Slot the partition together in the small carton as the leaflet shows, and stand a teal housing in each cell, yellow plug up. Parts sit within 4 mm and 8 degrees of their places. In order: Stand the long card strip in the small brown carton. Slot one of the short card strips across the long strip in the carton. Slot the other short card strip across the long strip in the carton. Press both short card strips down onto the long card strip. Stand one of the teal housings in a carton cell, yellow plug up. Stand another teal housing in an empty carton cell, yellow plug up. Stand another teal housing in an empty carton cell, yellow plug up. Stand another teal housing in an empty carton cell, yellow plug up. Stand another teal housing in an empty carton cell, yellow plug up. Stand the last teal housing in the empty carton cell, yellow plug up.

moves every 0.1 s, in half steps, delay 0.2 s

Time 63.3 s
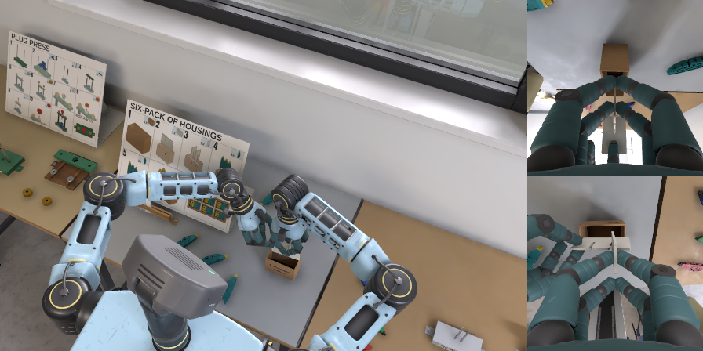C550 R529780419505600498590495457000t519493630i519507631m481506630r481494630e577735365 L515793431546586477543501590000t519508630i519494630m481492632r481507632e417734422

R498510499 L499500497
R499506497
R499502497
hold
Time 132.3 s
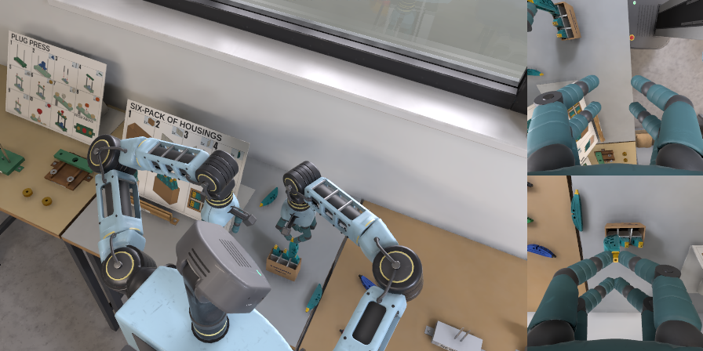C550 R533772425500600500409501541004t518491631i519511631m481504630r481493630e576712362 L487744406501600500445500416036t519526631i519474631m481474631r481526631e423715437

R502512497500498500500
R503526495500496500500
R503542495499496502500
R503552495
R502558497
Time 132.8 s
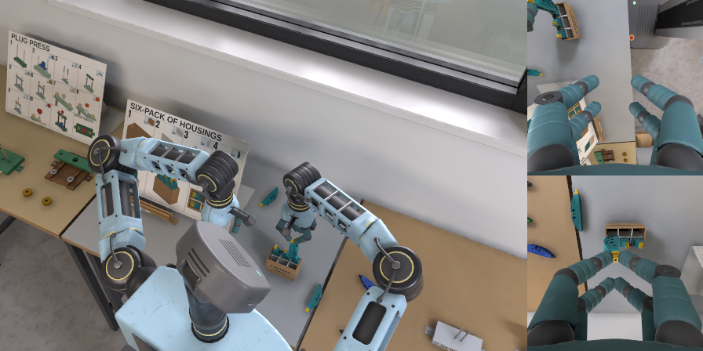C550 R534773425500600500409501541004t518491631i519511631m481504630r481493630e577713362 L487744406501600500445500416036t519526631i519474631m481474631r481526631e423715437

R502560497
R501562496
R501560496
R499560497
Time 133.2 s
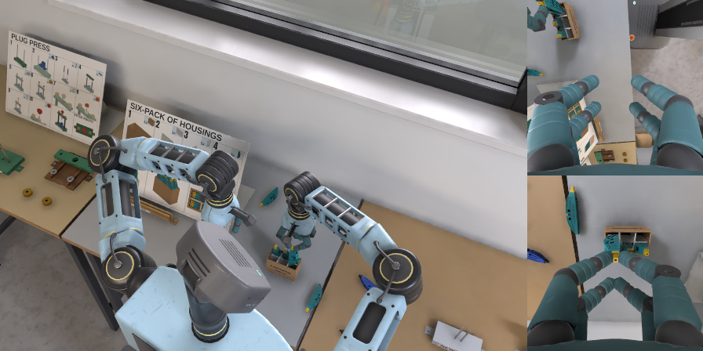C550 R534782425500600499408500540004t518491631i519511631m481504630r481493630e577717363 L488744406501600500445500416036t519526631i519474631m481474631r481526631e423715437

R499556497
R499548497
R499536497
R501522496
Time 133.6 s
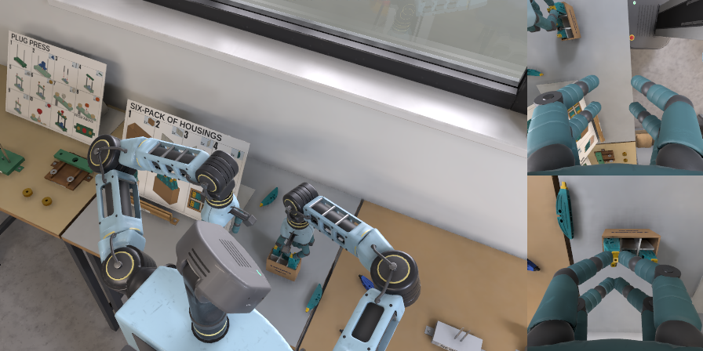C550 R534793425500600499408500540004t518491631i519511631m481504630r481493630e577721364 L488744406501600500445500416036t519526631i519474631m481474631r481526631e423715437

hold
hold
hold
R501500498t500508497i499487494r500511495
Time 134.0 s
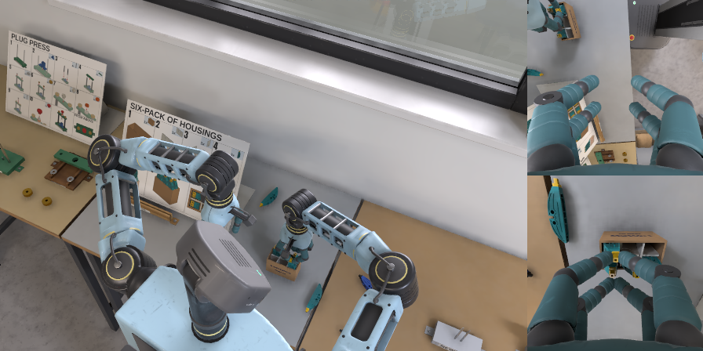C550 R534798424500600499408500540004t518491631i519511631m481504630r481493630e577724364 L488744406501600500445500416036t519526631i519474631m481474631r481526631e423715437

hold
R501496498t500504498i499494497m500494497r500506497
R499490497t500500499i500501500m500501500r500500499
R499478497t500498500i500502500m500502500r500498500
R499462497t500496500i500504500m500504500r500496500
